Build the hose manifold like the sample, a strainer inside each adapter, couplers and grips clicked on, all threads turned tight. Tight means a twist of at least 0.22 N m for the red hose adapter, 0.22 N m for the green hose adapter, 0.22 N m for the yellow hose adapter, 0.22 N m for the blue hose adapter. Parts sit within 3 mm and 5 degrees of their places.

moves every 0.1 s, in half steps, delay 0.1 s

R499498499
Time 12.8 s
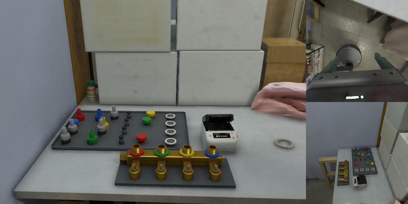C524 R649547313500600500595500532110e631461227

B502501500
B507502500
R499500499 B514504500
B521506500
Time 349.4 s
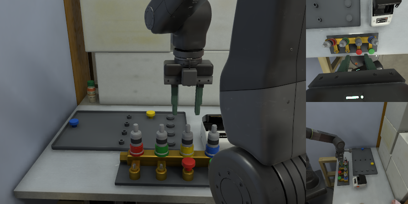C524 R518575407500600500600500499044e534459336

R473508604
R473520604
R471526602
R471528600
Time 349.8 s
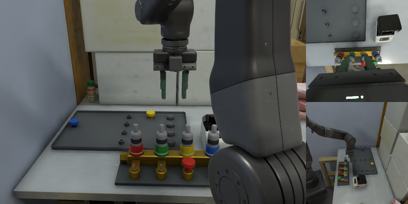C524 R512575429500600499600500500044e526463356

R472528598
R472528598
R473530600502498500500
R474532598
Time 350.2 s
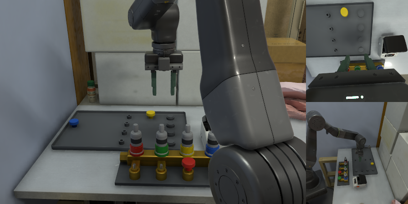C524 R506581452500600499600500500044e519471376

R474534596
R474538596
R475544592
R476552583
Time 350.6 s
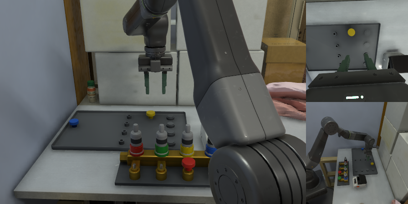C524 R500589474500600500600500501044e513485394

R481556568
R489554540
R495540517
R498518502
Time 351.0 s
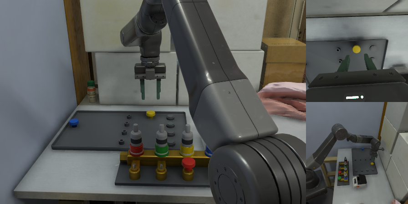C524 R496601489500600499600500501044e509499407

hold
hold
hold
hold
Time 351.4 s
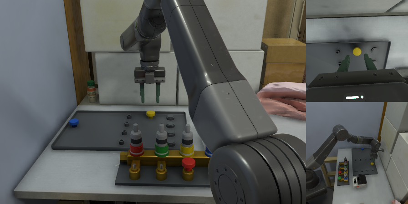C524 R496604489500600500600500501044e508501408

hold
R502498498
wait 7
R500520498
R502540498
R502550498
R502546498
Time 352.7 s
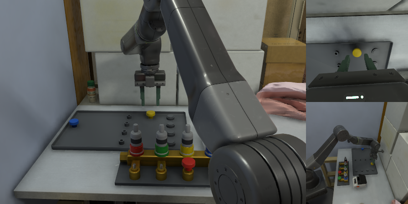C524 R496608489500600500600500501044e508503410

R500536498
R500524500
R500512498
hold
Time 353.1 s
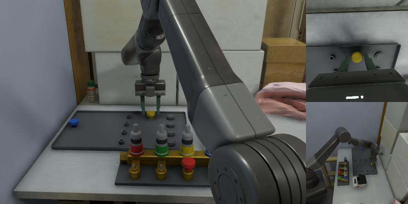C524 R496617489500600500600500501044e507507413

hold
hold
R502498500500500500460
R502498500500500500460
R500498498500500500460
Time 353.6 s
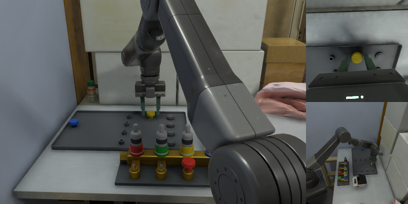C524 R496617489500600500600500501044e507507413

R500498498
R500498498500500500460
R502498500500500500490
R500494500500500500490
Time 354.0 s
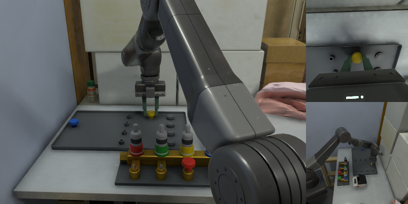C524 R496617489500600500600500501032e507507413

R500470498500500500490
R500442498
R501418494
R500404488
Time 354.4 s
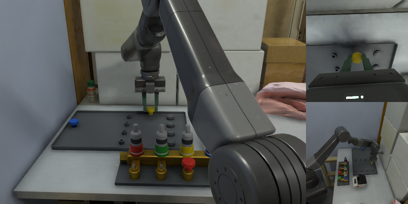C524 R496611489500600500600500501031e507504411

R497400472
R497408456
R493428434
R491450414
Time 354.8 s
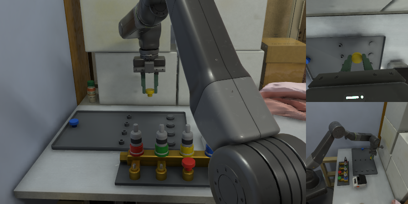C524 R495590483500600500600500501031e510492401

R491466402
R491474398
R491478398
R488480396500502500500
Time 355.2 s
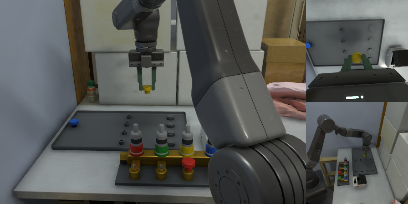C524 R493582463500600500600500501031e512478384

R488480396
R491478398
R491478398
R491478398
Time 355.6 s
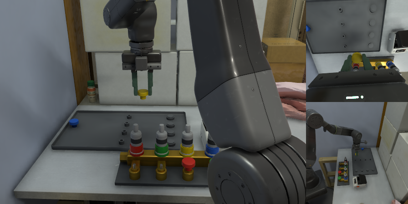C524 R491578441500600501600500500031e515468367

R491484398
R490490396
R491508398
R492528406498502500500
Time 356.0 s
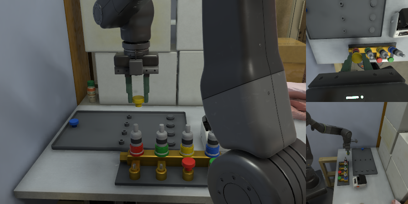C524 R488574418500600501600500500031e521462350

R493554422
R493574438
R497588458
R498590476
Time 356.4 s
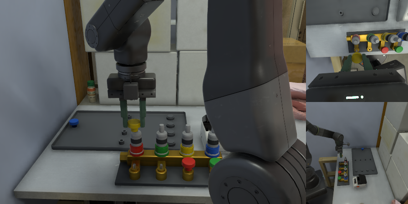C524 R486586401500600500600500499031e520461345

R500576490
R501552496
R500526498
hold
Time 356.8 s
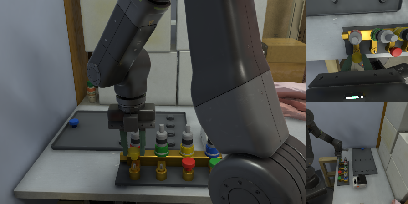C524 R486602397500600500600500499031e510465354

hold
R502498500
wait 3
R502500502
hold
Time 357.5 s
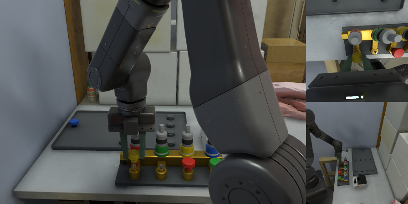C524 R486603397500600500600500499031e509466355

hold
hold
R500504500
R500510500
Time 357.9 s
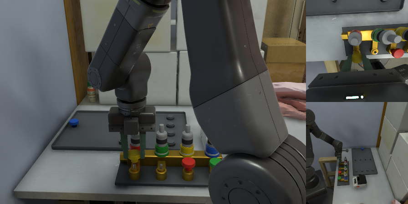C524 R486603398500600500600500499031e509466355

R502514500
R502514498
R502512498
R500514498
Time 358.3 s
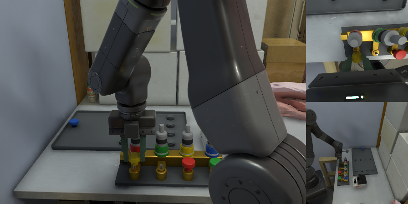C524 R486605398500600500600500499031e507467356

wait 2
R500506498
R500500498
hold
R500500498
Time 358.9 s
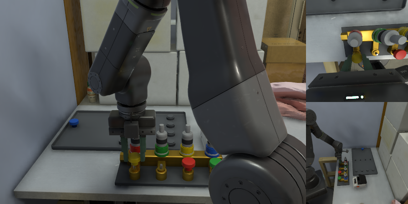C524 R486605398500600500600500499031e507467356

R500500498
R500500498
R500502500
R500504500
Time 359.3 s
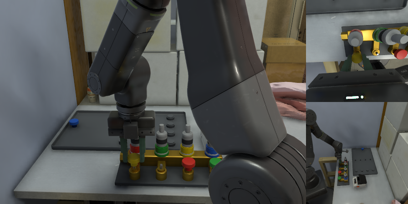C524 R486606397500600500600500499031e507467356

R502506500
R502508500
hold
hold
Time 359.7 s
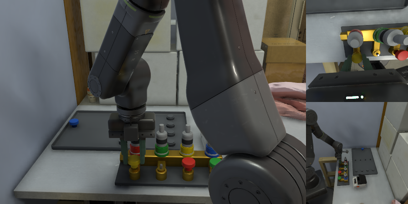C524 R486607397500600500600500499031e506468357

hold
R500502500
R500506500
R502510500
R502514500
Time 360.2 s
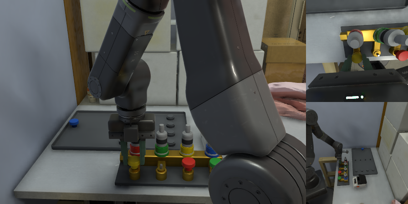C524 R486608397500600500600500499031e505468358

R502520500
R502526500
R502532500
R502536500
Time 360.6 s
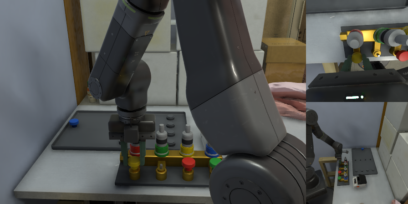C524 R486608397500600500600500499031e505468359

R502538500
hold
hold
R502534500
R502524500
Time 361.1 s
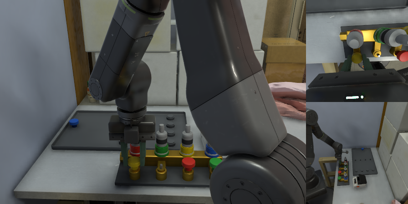C524 R486609397499600500600501499032e504468359

R502514500
R502504500
R502496500
R502494500
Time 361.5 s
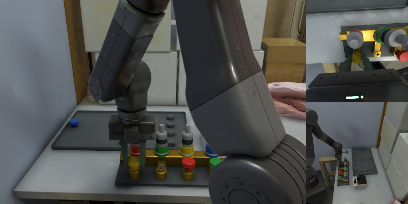C524 R486609397500600500600500499032e505468358

hold
hold
R502494500500500500512
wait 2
R502496500
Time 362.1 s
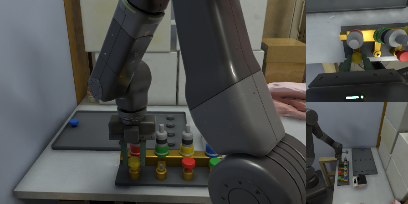C524 R486608397499600500600501499043e505468358

R500484500
R500458500
R500434500502494500500
R500420502504482499500
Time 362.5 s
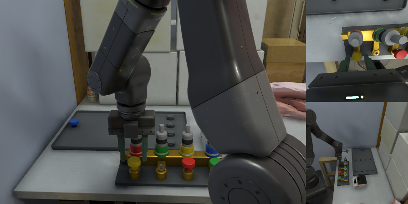C524 R486605398500600500600500499044e509466355

R497416507504474499500
R490418514504472499500
R484424523504470501500
R475432533504470501500
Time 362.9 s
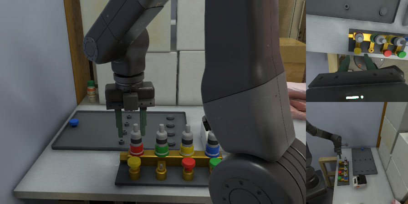C524 R485586399500600503599500516044e521461344

R465446545504472501500
R457462556504472501500
R452480563504470501500
R450496563505470503500
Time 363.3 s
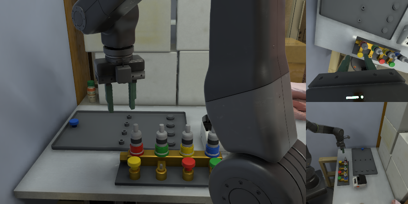C524 R477573409497600506593500538044e522461344

R448508564505470503500
R450516563505470503500
R450520563505472503500
R450520563505472503500
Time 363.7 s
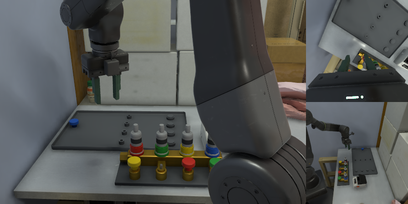C524 R466574423494599508581500558044e512465354

R452520563505470505500
R452520561505470505500
R452518561505470505500
R452520561505472505500
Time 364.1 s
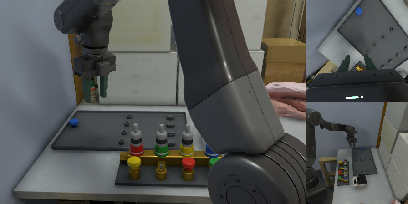C524 R455579437489599509566500575044e502471365

R452522561503472506500
R451522559503470506500
R451524559503470506500
R453526557503472506500
